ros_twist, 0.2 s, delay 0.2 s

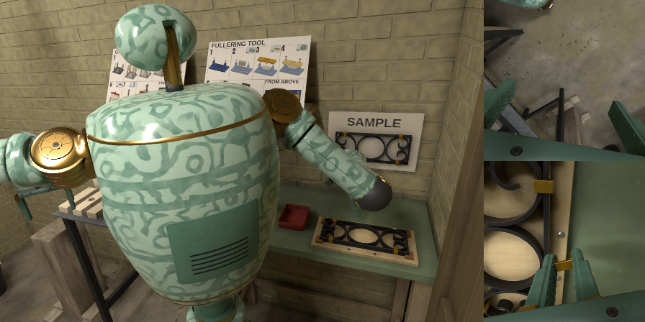R 107 -591 62, -6 -12 -99, 89 -46 0, 19. L 335 387 260, 0 0 -100, 0 100 0, 110. Base. Camera -639 107 741, 85 -31 -42, -38 -92 -9

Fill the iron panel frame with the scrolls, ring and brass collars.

right_twist: {linear: {x: -0.181, y: -0.129, z: -0.018}, angular: {x: 0.03, y: -0.02, z: -0.47}}
right_gripper: {position: 0.000}
left_twist: {linear: {x: 0.000, y: 0.000, z: 0.000}, angular: {x: 0.00, y: 0.00, z: 0.00}}
left_gripper: {position: 0.110}
cmd_vel: {linear: {x: 0.000, y: 0.000}, angular: {z: 0.00}}
